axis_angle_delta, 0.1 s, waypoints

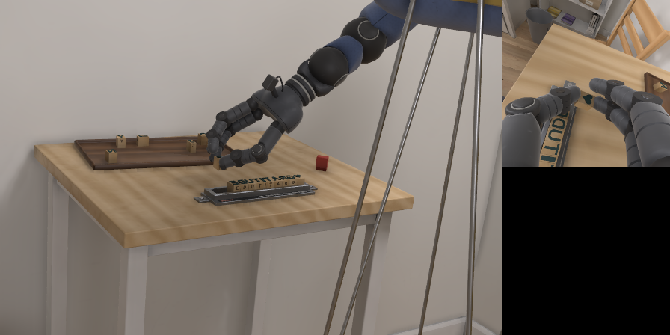R 548 -200 879, 42 67 -62, 91 -32 27, 13, tips 0 -19 176, 15 13 176, -15 20 179. Base. Camera -190 944 1273, 49 -82 -29, -84 -53 9

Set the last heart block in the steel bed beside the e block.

position: -2.2 1.4 -1.0; rotation: 0.02 0.03 1.00 2.4; gripper: 0.0; thumb: 0.0 0.6 -0.2; index: 0.0 0.0 0.0; middle: 0.0 -0.9 -0.3
